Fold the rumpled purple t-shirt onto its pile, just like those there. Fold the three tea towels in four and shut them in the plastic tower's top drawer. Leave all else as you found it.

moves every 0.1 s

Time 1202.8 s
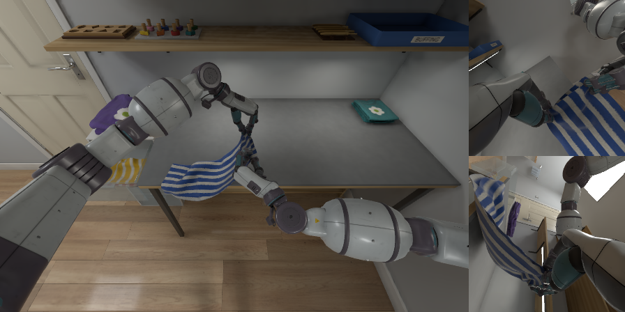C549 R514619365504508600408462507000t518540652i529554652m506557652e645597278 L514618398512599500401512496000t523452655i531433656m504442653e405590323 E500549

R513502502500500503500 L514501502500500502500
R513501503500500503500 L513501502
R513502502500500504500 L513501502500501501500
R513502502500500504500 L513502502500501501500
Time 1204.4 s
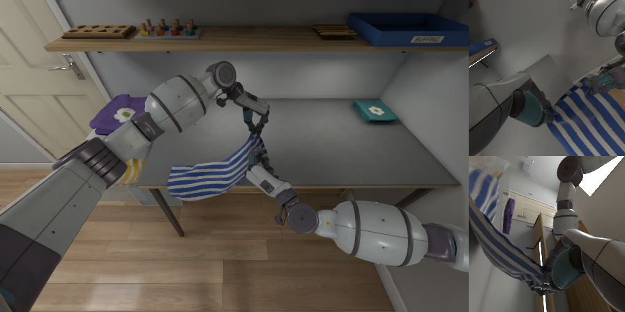C548 R523620366503508600411455506000t518540652i529554652m506557652e650594273 L523619400508600500400508498000t523452655i531433656m504442653e414588327 E500549

hold
hold
hold
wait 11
R490496498499500497500e496500508 L490496499500499499500
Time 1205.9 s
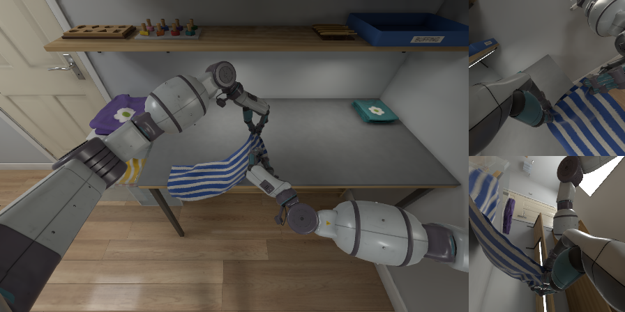C548 R523620366503508600410456506000t518540652i529554652m506557652e650594273 L523619400508600500400508498000t523452655i531433656m504442653e414588327 E500549

R480493497499500493500e491502515 L480493498500499498500
R474491497500500491500e488504517 L474491497500499497500
R474491497500500491500e487505518 L475492497500499497500
R475491496500500491500e486504519 L476492497500498497500
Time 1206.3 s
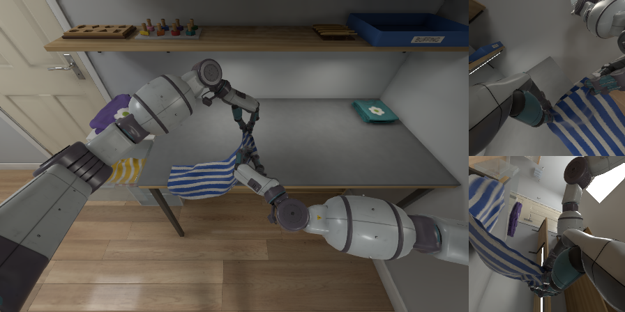C548 R513616365504508600406468507000t518540652i529554652m506557652e646595279 L513615399512599501401512496000t523452655i531433656m504442653e406589323 E500549

R477493496500500491500e485503520 L477493497499498497500
R476493497500500491500 L476493497499499497500
R475495497499500491500 L475496497500499497500e479500488
R475496496499500491500 L474497497500498497500e478500487
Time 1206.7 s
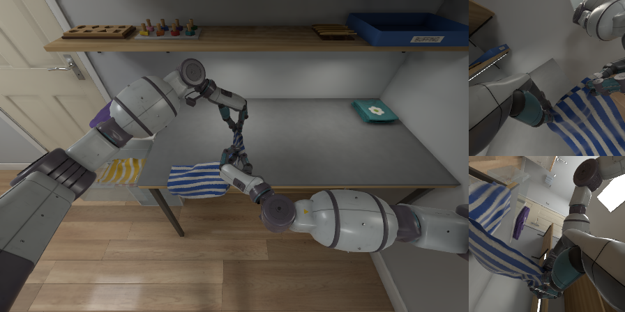C549 R502614364505507600402481507000t518540652i529554652m506557652e638597288 L502613397517599502402517493000t523452655i531433656m504442653e396590318 E500549

R475496497500500491500 L474496497500498496500e479501487
R475499497500500491500 L475498497500499496500
R476499497500500491500 L475500498500498496500
R475501497500500490500 L475501498500498495500
